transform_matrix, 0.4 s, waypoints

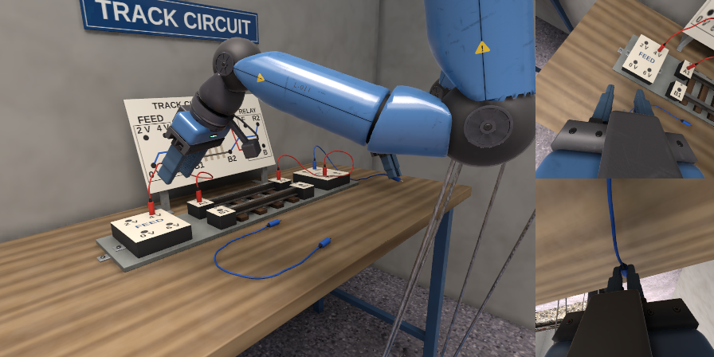R 395 -395 66, -42 5 -90, -17 -98 3, 12. L 435 344 209, 61 22 -76, 34 -94 0, 38. Base. Camera -102 608 342, 72 -65 -26, -68 -74 -4
right matrix: 0.889 -0.173 -0.425 0.395 -0.168 -0.985 0.049 -0.395 -0.427 0.028 -0.904 0.066; gripper: 0.012
left matrix: 0.718 0.340 0.607 0.435 0.261 -0.941 0.217 0.344 0.645 0.003 -0.764 0.209; gripper: 0.038
base: 0.000 0.000 0.000

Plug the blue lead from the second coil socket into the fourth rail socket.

right matrix: 0.987 -0.098 -0.127 0.406 -0.107 -0.993 -0.060 -0.372 -0.120 0.072 -0.990 0.127; gripper: 0.000
left matrix: 0.718 0.339 0.607 0.434 0.262 -0.941 0.216 0.344 0.645 0.004 -0.764 0.209
